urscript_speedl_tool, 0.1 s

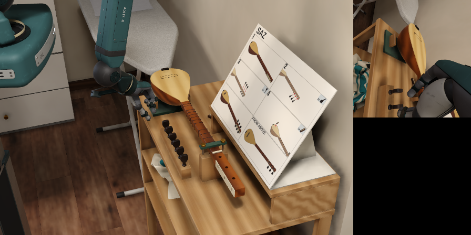R -107 833 1277, 34 93 -9, 39 -5 92, 13, tips 15 27 124, 15 66 126, 6 44 74. Base. Camera 1770, -2 56 83, 100 3 0

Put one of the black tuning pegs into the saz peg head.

speedl(in_tool([-0.031, 0.126, 0.064, 0.05, -0.09, -0.12]), a=5)
rq_move(221)
set_thumb([0.000, 0.000, 0.000])
set_index([0.000, 0.000, 0.000])
set_middle([0.000, 0.000, 0.000])
set_base([0.000, 0.000, 0.00])
